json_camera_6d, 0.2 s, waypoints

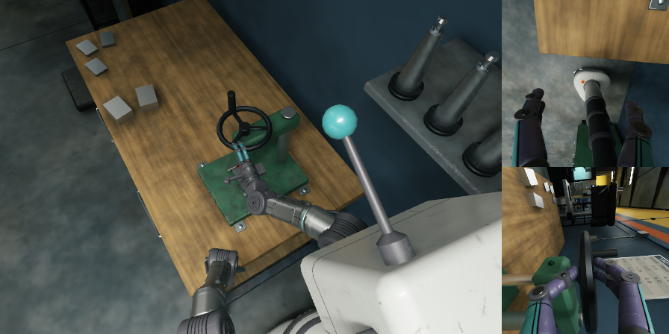R -36 -50 937, -39 -80 46, 0 -50 -87, 15, tips 0 -12 94, 8 14 97, -8 14 96. L -65 305 951, -1 50 87, 86 -44 26, 83, tips 0 50 96, 8 -49 97, -8 -49 97. Camera 1110, 1 -50 -87
{"right": {"position": [-0.036, -0.050, 0.937], "rotation": [-0.921, 0.335, -0.197, 0.005, -0.497, -0.868], "gripper": 0.015, "thumb": [0.000, -0.012, 0.094], "index": [0.008, 0.014, 0.097], "middle": [-0.008, 0.014, 0.096]}, "left": {"position": [-0.065, 0.305, 0.951], "rotation": [-0.515, -0.744, 0.425, 0.857, -0.444, 0.262], "gripper": 0.083, "thumb": [0.000, 0.050, 0.096], "index": [0.008, -0.049, 0.097], "middle": [-0.008, -0.049, 0.097]}}

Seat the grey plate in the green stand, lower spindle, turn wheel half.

{"right": {"position": [-0.037, -0.050, 0.937], "rotation": [-0.921, 0.336, -0.197, 0.005, -0.497, -0.868], "gripper": 0.037, "thumb": [0.000, -0.026, 0.095], "index": [0.008, 0.025, 0.096], "middle": [-0.008, 0.025, 0.097]}, "left": {"position": [-0.065, 0.305, 0.951], "rotation": [-0.516, -0.744, 0.424, 0.857, -0.444, 0.262], "gripper": 0.083, "thumb": [0.000, 0.050, 0.096], "index": [0.008, -0.049, 0.097], "middle": [-0.008, -0.049, 0.097]}}
